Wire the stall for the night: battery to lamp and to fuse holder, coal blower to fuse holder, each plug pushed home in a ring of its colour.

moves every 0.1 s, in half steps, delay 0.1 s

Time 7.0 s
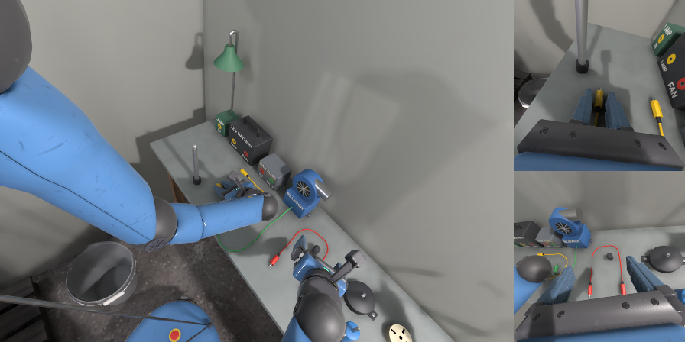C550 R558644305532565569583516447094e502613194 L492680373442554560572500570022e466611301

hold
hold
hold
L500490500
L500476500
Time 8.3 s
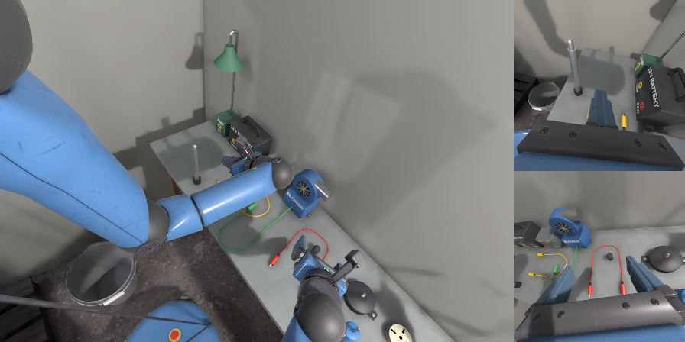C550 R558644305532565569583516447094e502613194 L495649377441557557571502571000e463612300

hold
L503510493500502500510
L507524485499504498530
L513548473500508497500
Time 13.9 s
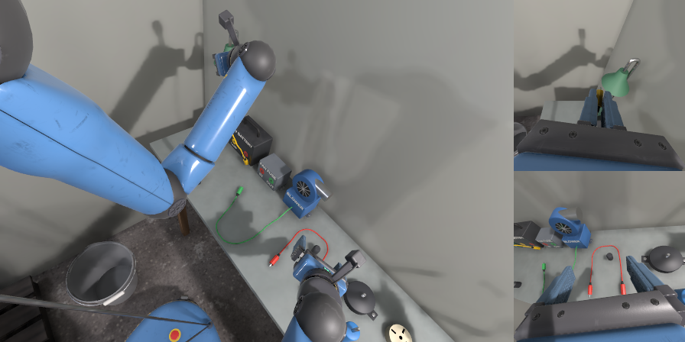C550 R558644305532565569583516447094e502613194 L486589416465546582590491543013e467608315

L448502540525518514500
L455530533525518514500
L463560524522518514500
L470578517519518513500
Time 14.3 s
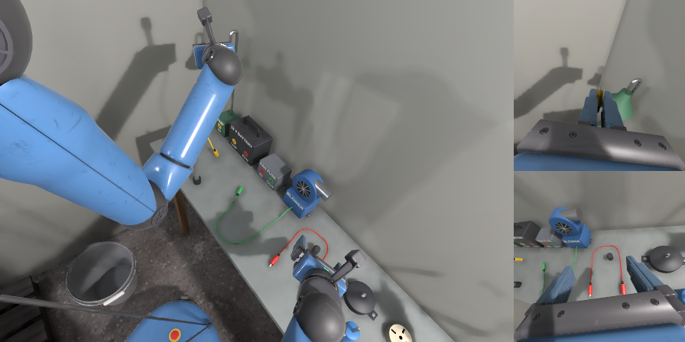C550 R558644305532565569583516447094e502613194 L475588425474526593596493528013e458611309

L481586514517520513500
L487588512515522511500
L488586514514524509500
L488580514513524511500
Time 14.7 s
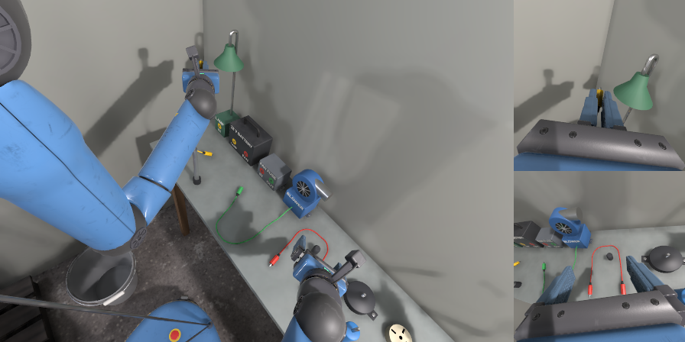C550 R558644305532565569583516447094e502613194 L470606429487512598599500514013e452613297

L489572513510524510500
L488564511507522510500
L485564511503524510500
L488574511498528511500
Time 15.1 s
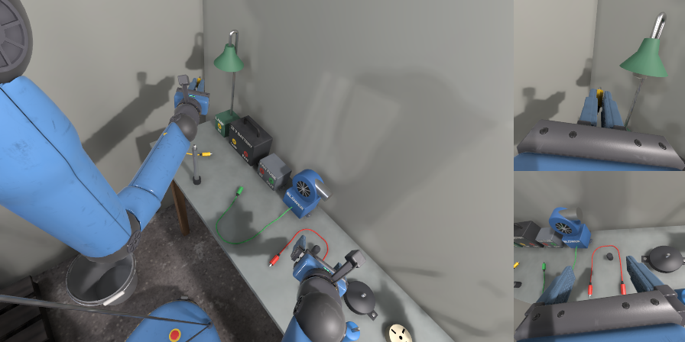C550 R558644305532565569583516447094e502613194 L467622432503503600600507496013e450613295

L491580511493530510500
L498580511488532511500
L506578508483532510500
L511572505480530510500
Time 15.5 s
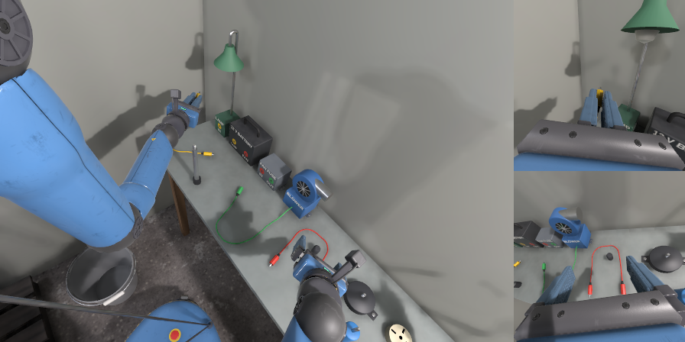C550 R558644305532565569583516447094e502613194 L465638434525509596595514474013e449613301

L514566505479528508500
L515560504479526508500
L516554501477526509500
L517550500474526509500
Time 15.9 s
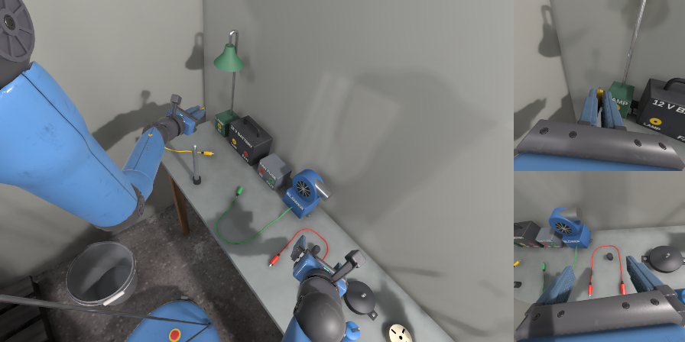C550 R558644305532565569583516447094e502613194 L468653436544525586586514452013e448611310

L517546500474524509500
L518544497474522509500
L519542496474522509500
L518536494473522510500
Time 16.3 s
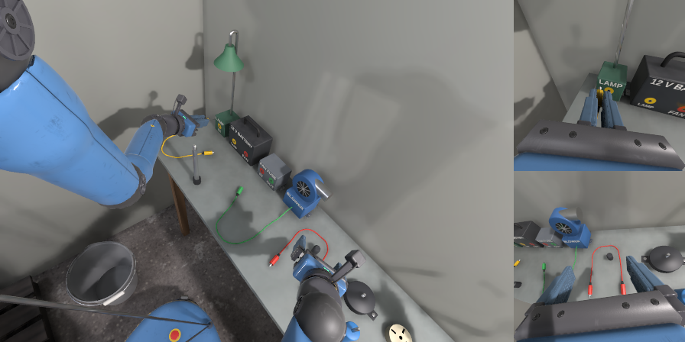C550 R558644305532565569583516447094e502613194 L471664435556544570575509434013e446608320

L518530497475518510500
L518524502483512507500
L516516505489508505500
L512506506
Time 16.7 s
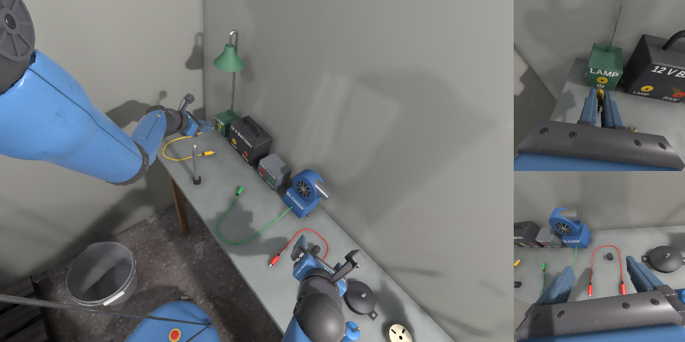C550 R558644305532565569583516447094e502613194 L476671435561558554565501424013e446604331

L509500506
L504500502500500500500
hold
hold
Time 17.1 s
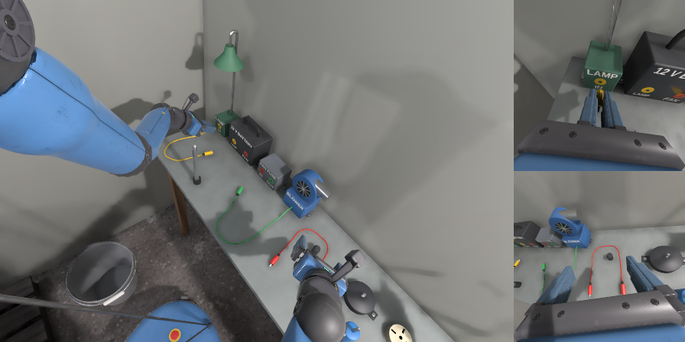C550 R558644305532565569583516447094e502613194 L478672436561560551564500423013e446602334

hold
L505500504
L509498509
L509498509
L507500507
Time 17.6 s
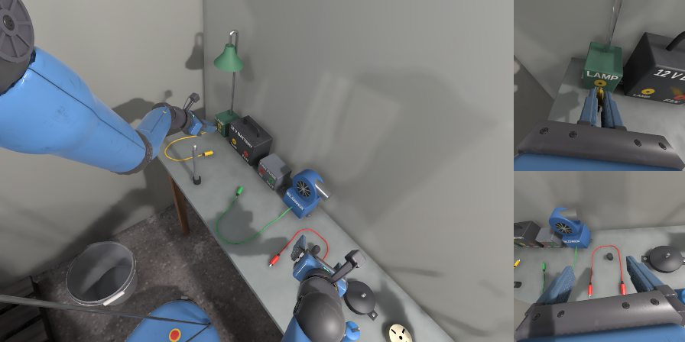C550 R558644305532565569583516447094e502613194 L478672437561560551564500423013e447602335

L507500507
L507498507
L507498507
L511498509
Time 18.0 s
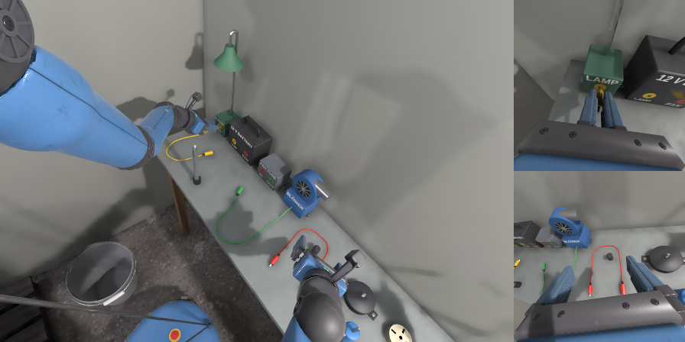C550 R558644305532565569583516447094e502613194 L480672438561560551564500423013e447601337

L514496512
L516496515
L520496518
L521496519
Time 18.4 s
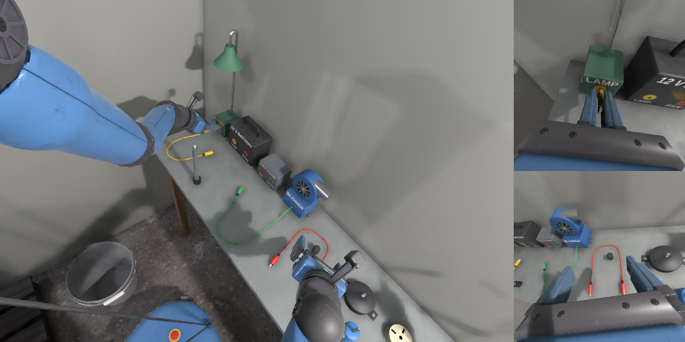C550 R558643305532565569583516447094e502613194 L481672439561561550564500423013e448599339

L522496521
L521496519
hold
L517496517
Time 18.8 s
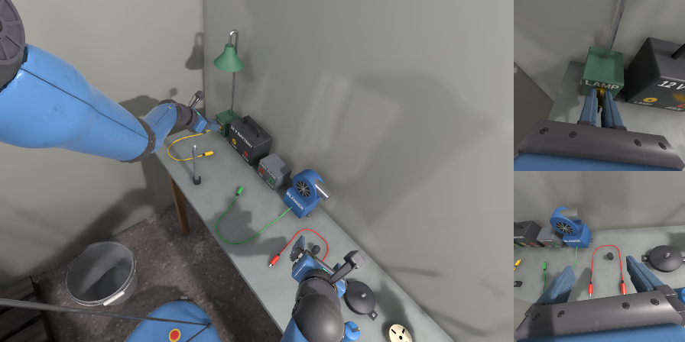C550 R558643304532565569583516447094e502613194 L482672440561562550564500423013e448598341

L510496510
L504496505
L504496502
hold
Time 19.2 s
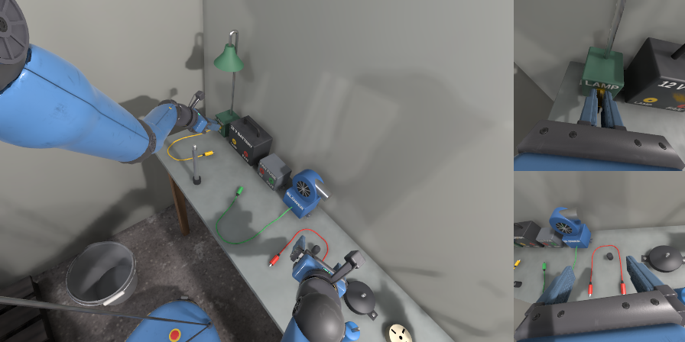C550 R558644305532565569583516447094e502613194 L482672440561561550564500423013e448599340

hold
hold
L503496500
L502496499
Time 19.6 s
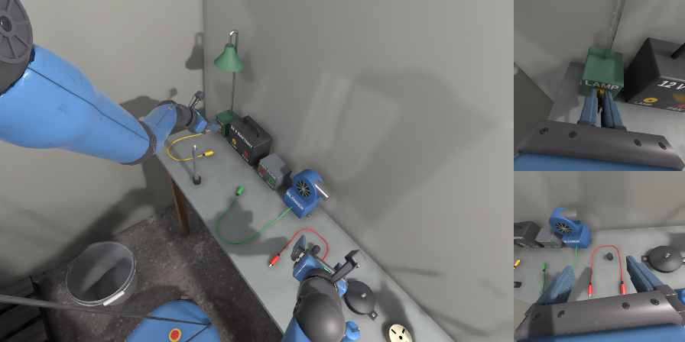C550 R558644305532565569583516447094e502613194 L482672440561561551564500423013e448599339

L500496497
hold
hold
L499496498500500497515
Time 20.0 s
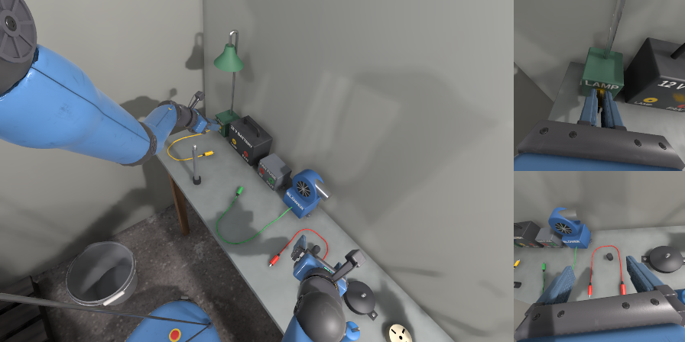C550 R559644305532565569583516447094e502613194 L482672440561561551564500423013e448600339

hold
hold
hold
hold
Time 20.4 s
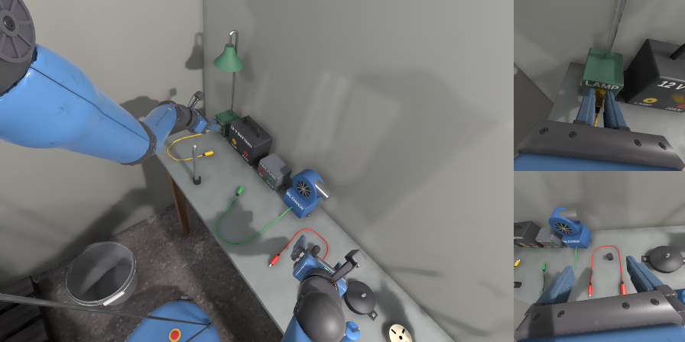C550 R558644305532565569583516447094e502613194 L482672440562560551564500423027e448599339

hold
hold
hold
L499498498
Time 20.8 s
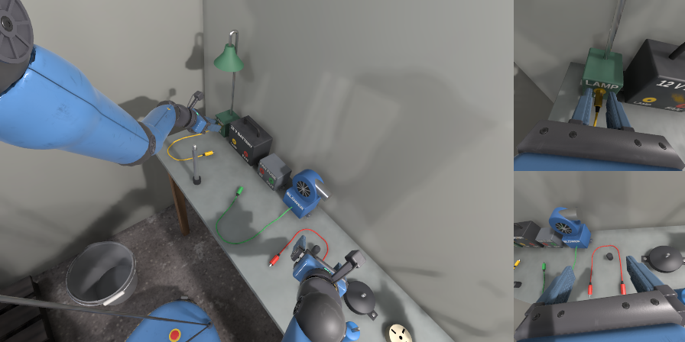C550 R558644305532565569583516447094e502613194 L481672440562560551564500423028e448600339

L495488494
L488478487
L481470477500502500500
L474470464502504499500
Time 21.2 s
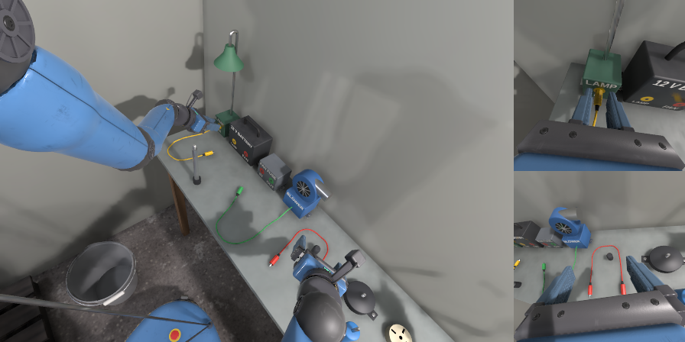C550 R558644305532565569583516447094e502613194 L480670438562560551564500423028e447602335

L472484444502508499500
L472500427500512497500
L470512418500516497500
L471516415502516499500
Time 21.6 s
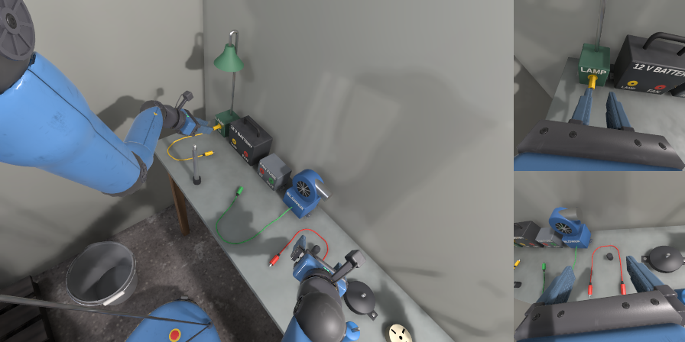C550 R558644305532565569583516447094e502613194 L474666427565559548560500420028e445607323

L472518417500514500500
L475518424498514501500
L483514446500510503500
L489508468500506503500
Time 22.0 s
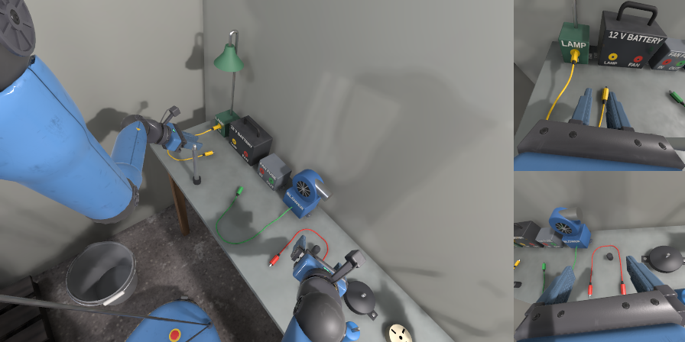C550 R558644305532565569583516447094e502613194 L468670409570559540550500414028e445611311

L495504486
hold
hold
hold
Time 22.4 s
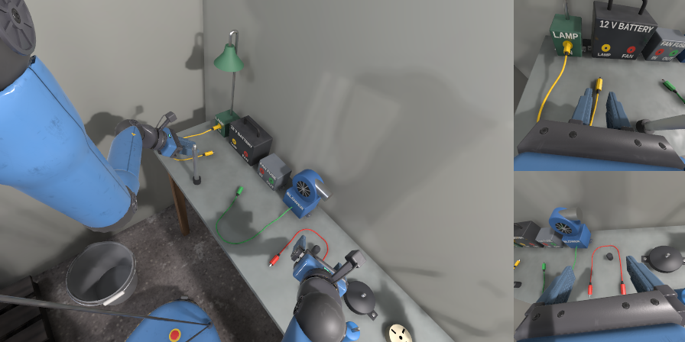C550 R558644305532565569583516447094e502613194 L466671404570560539548500412028e445611308

L513504508
L526512516500502500497
L541520522500504500500
L547524528500504500500
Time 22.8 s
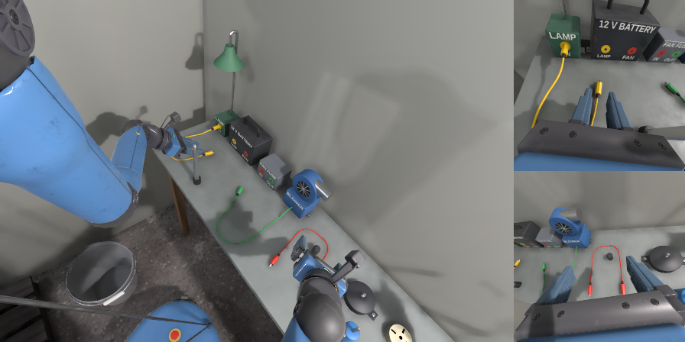C550 R558644305532565569583516447094e502613194 L470673407571560538547500412028e445611310

L538528522500504500500
L522528514
L511522505
L503514500
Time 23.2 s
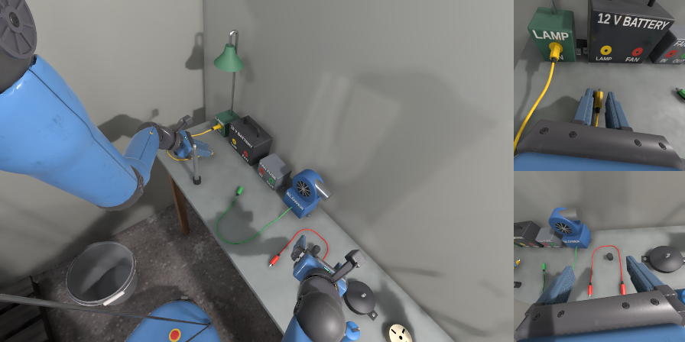C550 R558644305532565569583516447094e502613194 L478679411572560536545500411025e445609318

L500506500
hold
hold
L500500500498500501475
hold
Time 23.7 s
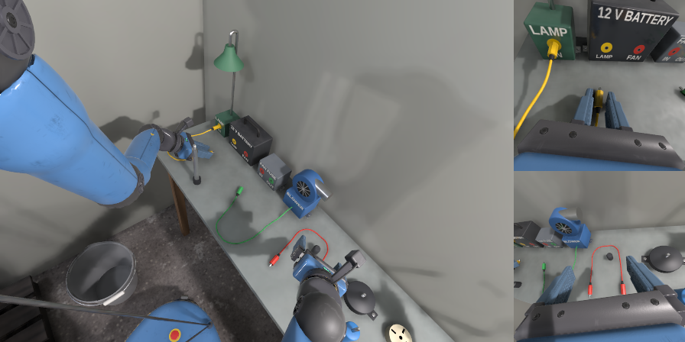C550 R558644305532565569583516447094e502613194 L478681411571560536545500411025e445609319

hold
hold
hold
hold
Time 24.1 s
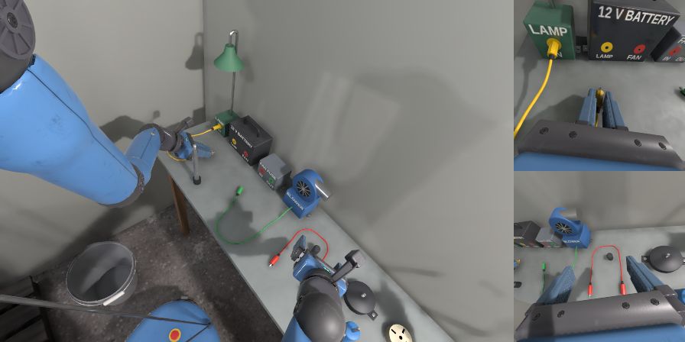C550 R558644305532565569583516447094e502613194 L478681411571560536545500411014e445609319

hold
hold
L501492502
L504484502498498497500
L509472506491496494500
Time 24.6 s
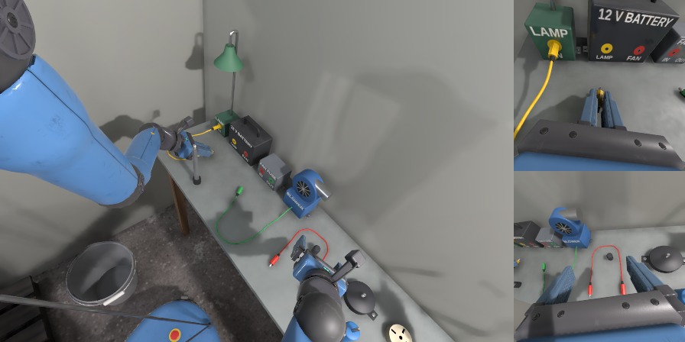C550 R558644305532565569583516447094e502613194 L478680411571560536545499411013e446609319

L515464511486492491500
L521468512482488488500
L523478511476486488500
L526486508475486486500
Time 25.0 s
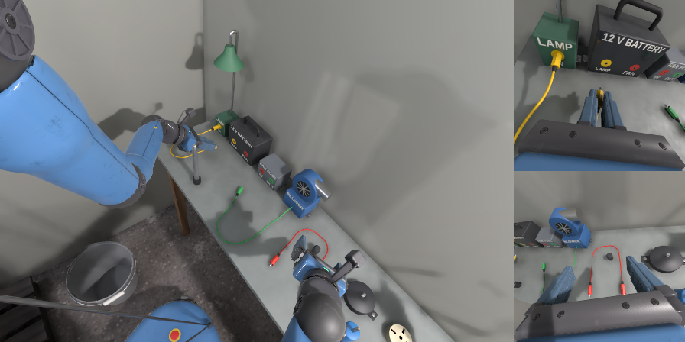C550 R558644305532565569583516447094e502613194 L482673413573559534551485415013e446609319

L529494506477486485500
L530500503478486484500
L531504505481488484500
L529504509486490488500
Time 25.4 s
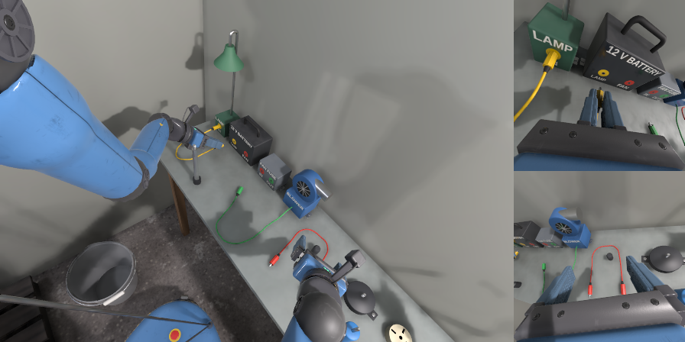C550 R558644305532565569583516447094e502613194 L488672414577556531556465425013e447608322

L525500511491492494500
L517498510496496498500
L509498506
L502498503
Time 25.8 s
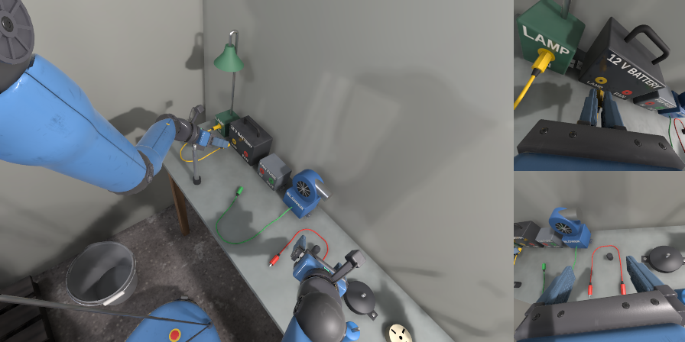C550 R558644305532565569583516447094e502613194 L493673417578555531558458430013e449606326

L501498502
hold
hold
L505500504499500498500
L509500509
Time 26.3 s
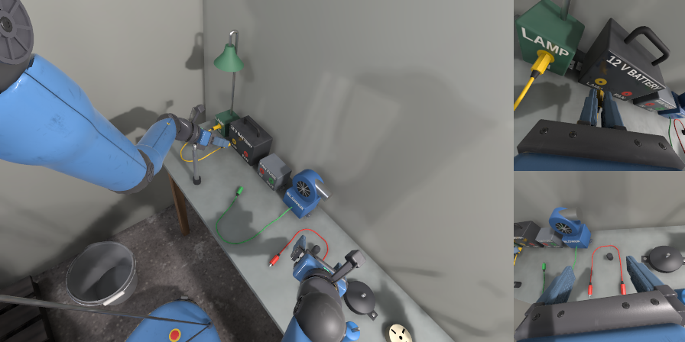C550 R558644305532565569583516447094e502613194 L493673417578555531558458430013e449606326

L509498509
L507498507
L508500504
L509500506
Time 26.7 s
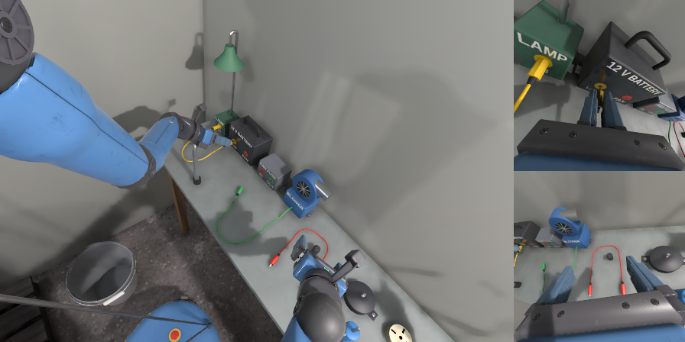C550 R558644305532565569583516447094e502613194 L495672419578554531558457430013e449605329

L509498509
L509498509
L511498509
L514496512
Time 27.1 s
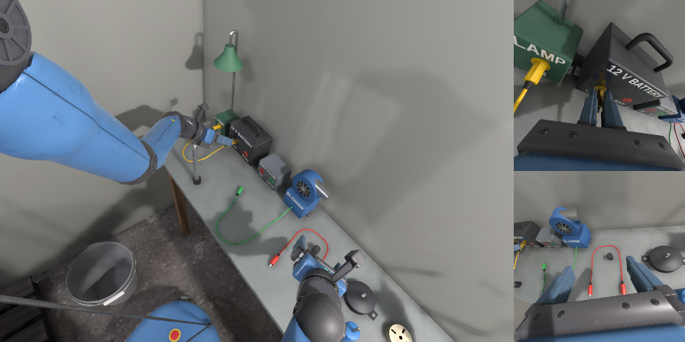C550 R558644305532565569583516447094e502613194 L497673420578555531558457430013e450604331

L516496515
L517496517
L517496517
L518496519
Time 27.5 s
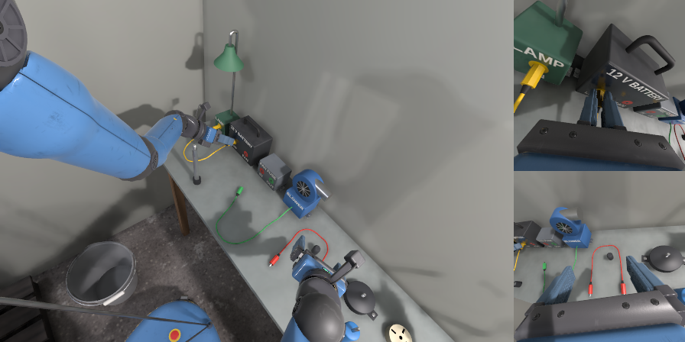C550 R558643305532565569583516447094e502613194 L498673421578555530558457431013e450603332

hold
L517496517
L510496510
L502498503
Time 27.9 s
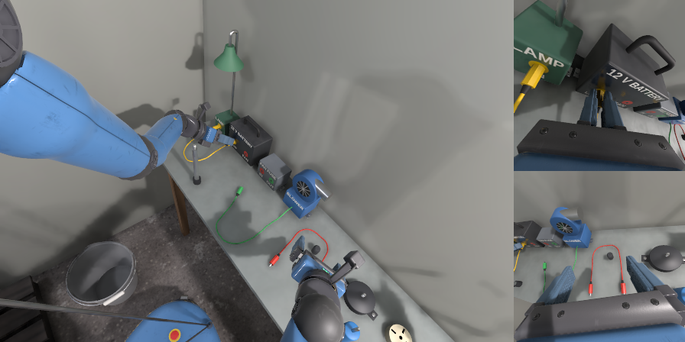C550 R558643304532565569583516447094e502613194 L498673421577556530558457431013e450603333

L504496502
hold
hold
L503498500
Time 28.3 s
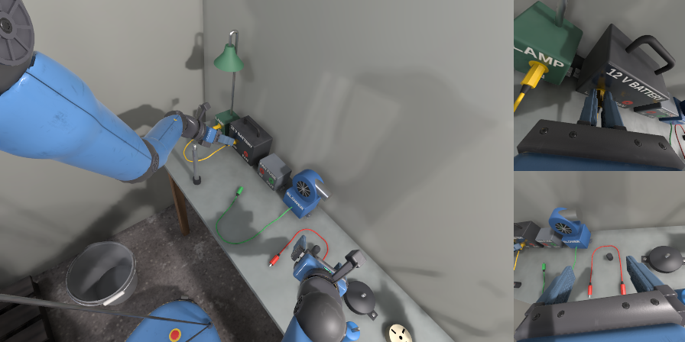C550 R558644305532565569583516447094e502613194 L498673421577555531558457431013e450604331

L500498500
L499498498
hold
hold
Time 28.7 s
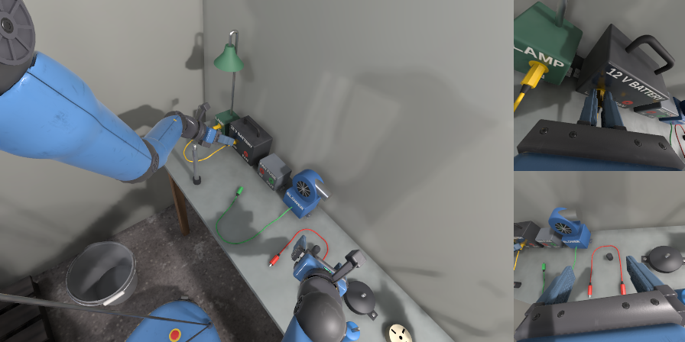C550 R559644305532565569583516447094e502613194 L498673421578555531558457430013e450604331

hold
L499496498500500500515
hold
hold
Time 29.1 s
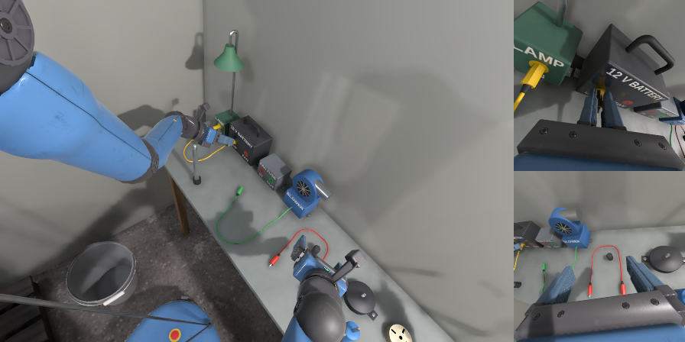C550 R558644305532565569583516447094e502613194 L498673421578555531558457431013e450604331

hold
hold
hold
hold
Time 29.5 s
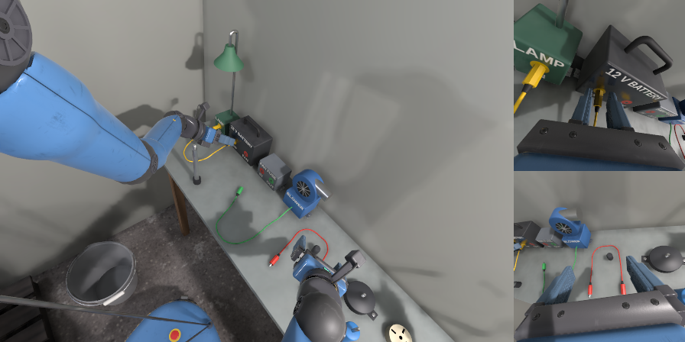C550 R558644305532565569583516447094e502613194 L497672420578555531558457430028e450604331

L497498500
L489488498
L476474495
L473458490503500500500
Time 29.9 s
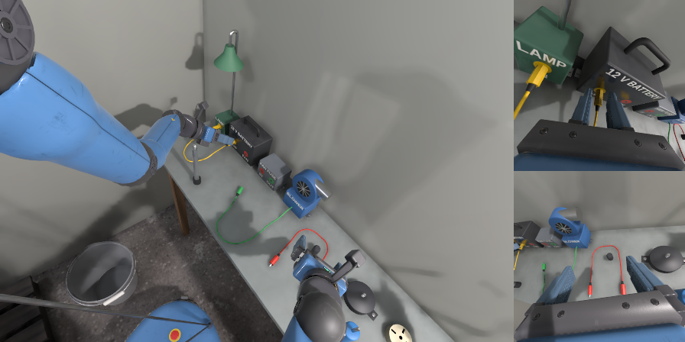C550 R558644305532565569583516447094e502613194 L496671420578555531558457431028e450605330

L475446483504500505500
L491438474504500509506
L511430467507500513500
L532430462509500513511
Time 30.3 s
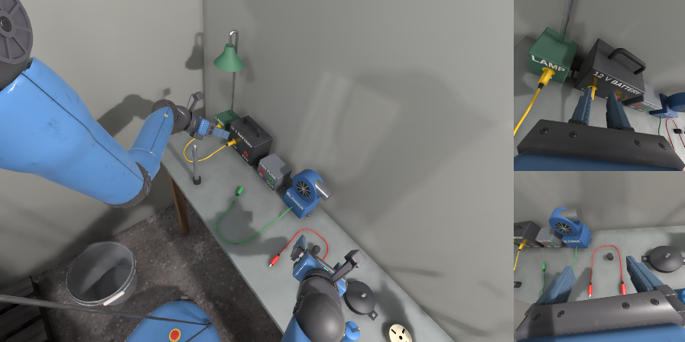C550 R558644305532565569583516447094e502613194 L492658416575558533560463430028e449609320

L555436460512500513500
L569452455512500513505
L575470446514500512500
L566494435514500512500
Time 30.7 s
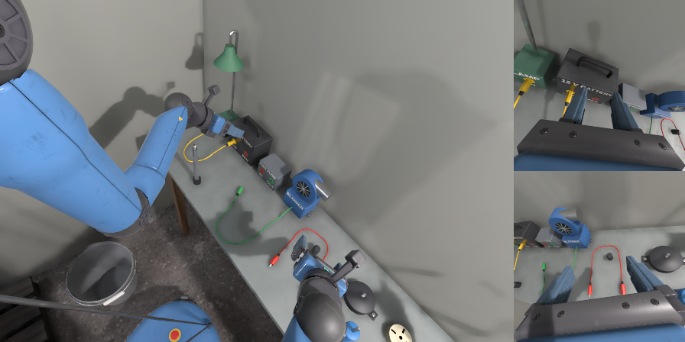C550 R558644305532565569583516447094e502613194 L504646406568562539564476427044e451612306

L551520424514500512500
L533542419512500513500
L515560422509500513500
L502570427507500513500
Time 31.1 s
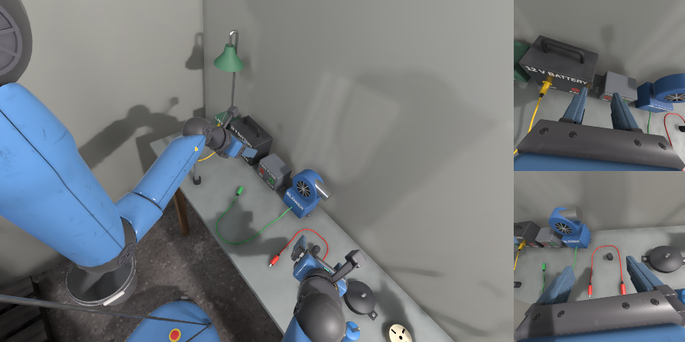C550 R558644305532565569583516447094e502613194 L514652390561565545566490426044e449613291

L492578431505500511500
L485578439504500509500
L481576447501500509500
L486566463500500507500
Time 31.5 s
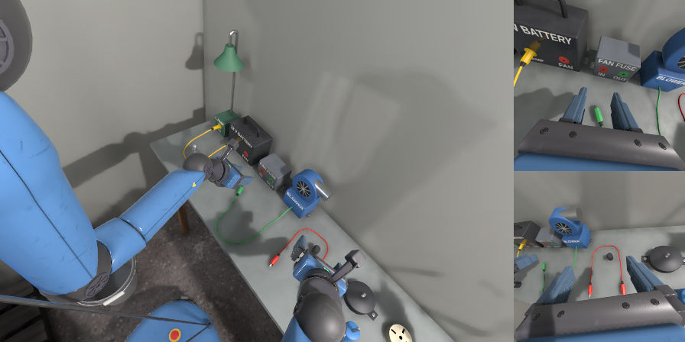C550 R558644305532565569583516447094e502613194 L512669375555568548567498425044e443612279

L496554481
L508540487501504502500
L516524481500508500500
L527510468500512500500
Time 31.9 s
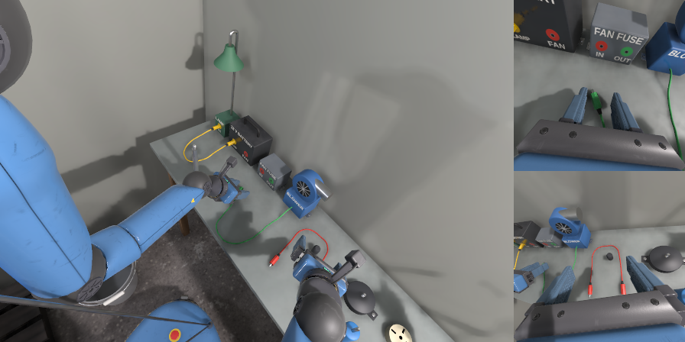C550 R558644305532565569583516447094e502613194 L512680370554569547565500424044e442612278

L534502458500518500500
L538498450500522500500
L540498449500524500500
L533490457500522500500
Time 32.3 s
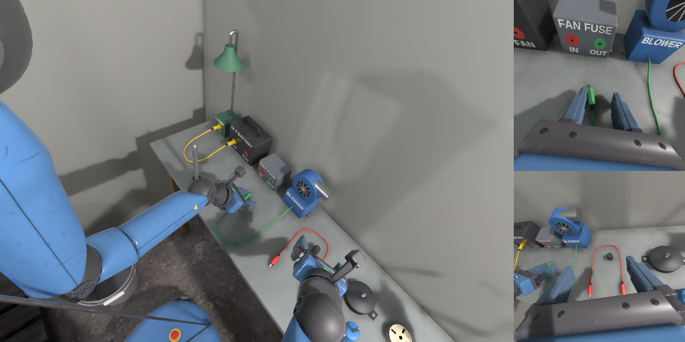C550 R558644305532565569583516447094e502613194 L519680361560569539554500416044e440612278

L523476471499516498500
L514468482499510498500
L505468494
L500478500
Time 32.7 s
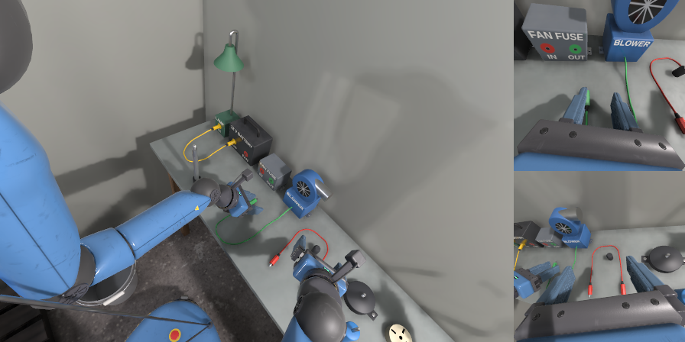C550 R558644305532565569583516447094e502613194 L524675355564569533545500411044e438611277

hold
hold
L500500500
hold
R499500496 L503498498500502500500
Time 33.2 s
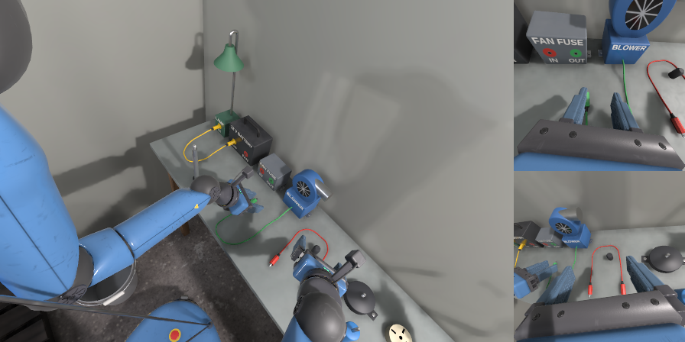C550 R558644305532565569583516447094e502613194 L524673355564569533545500411044e438611276

R497502490503502498500 L509498491500508500500
R492508479504504495500 L518496484503516500500
R487514465505506494500 L528494474503524500500
R488516457507506493500 L537492466503530498497
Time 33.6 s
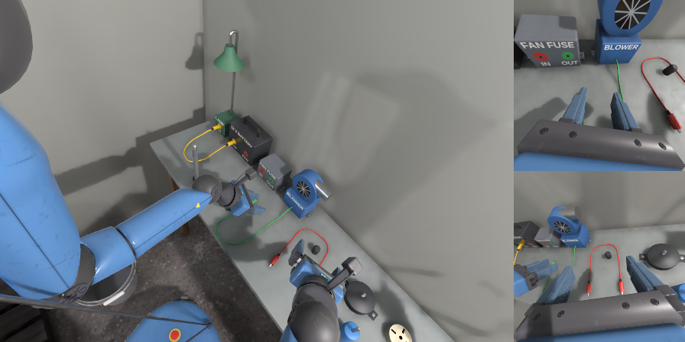C550 R557645302535563570582515445094e500613191 L527673353567569528537501407044e438611277

R488520452504506492500 L540492463505534496500
R488522449500504493500 L539492462506536498500
R488522449498504494500 L537492463504536499500
R488524449496504495500 L536494464503536498500
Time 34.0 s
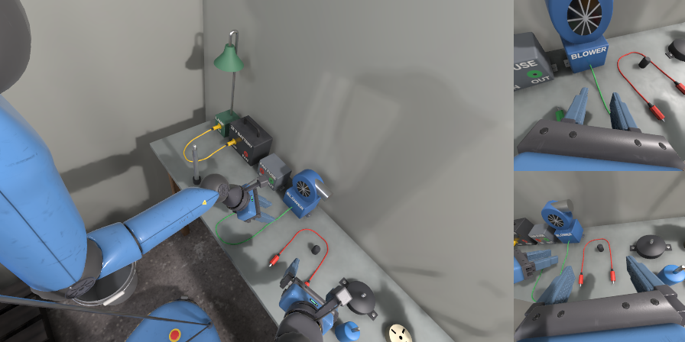C550 R555649291541560569581512443094e495611180 L535671345573567512512504401041e440612280

R488526449495502496500 L533496464505536496500
R489526451493502497500 L530494463505536496497
R489524454492502499500 L530494463505534496500
R489522461493502500500 L529496464506534498500
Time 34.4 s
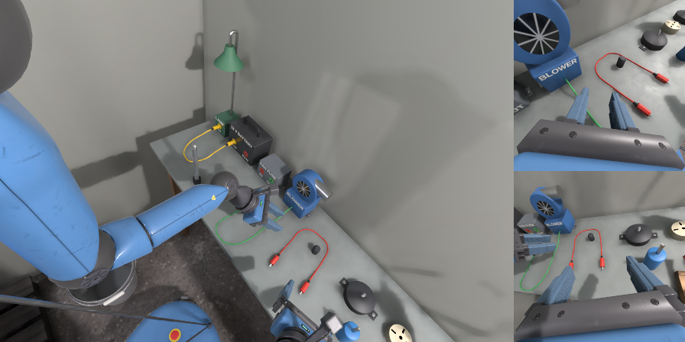C550 R552655280543561566580507441094e490608172 L542670337575566494485508401038e443613284

R493516473496502501500 L526498464504536499500
R497508485 L524498465504536499500
L524500468504536499500
L522500469504536499497
